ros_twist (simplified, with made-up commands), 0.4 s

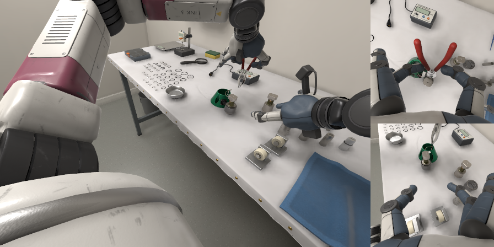R 635 209 119, 34 76 -56, 94 -32 13, 64, tips 0 -42 145, 23 103 129, 0 40 147, -23 103 129. L 722 371 181, 61 21 -76, 32 -95 0, 31, tips 0 26 129, 23 -94 137, 0 -23 131, -23 -89 139. Camera 229 67 385, 45 60 -66, 80 -60 0

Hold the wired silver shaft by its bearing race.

right_twist: {linear: {x: 0.030, y: 0.147, z: -0.113}, angular: {x: 0.36, y: -0.22, z: 0.23}}
right_gripper: {position: 0.064}
right_thumb: {thumb_x: 0.000, thumb_y: 0.000, thumb_z: 0.000}
right_index: {index_x: 0.000, index_y: 0.000, index_z: 0.000}
right_middle: {middle_x: 0.000, middle_y: 0.000, middle_z: 0.000}
right_ring: {ring_x: 0.000, ring_y: 0.000, ring_z: 0.000}
left_twist: {linear: {x: 0.011, y: -0.009, z: -0.022}, angular: {x: 0.12, y: -0.23, z: -0.39}}
left_gripper: {position: 0.017}
left_thumb: {thumb_x: 0.000, thumb_y: 0.000, thumb_z: 0.000}
left_index: {index_x: 0.000, index_y: 0.000, index_z: 0.000}
left_middle: {middle_x: 0.000, middle_y: 0.000, middle_z: 0.000}
left_ring: {ring_x: 0.000, ring_y: 0.000, ring_z: 0.000}
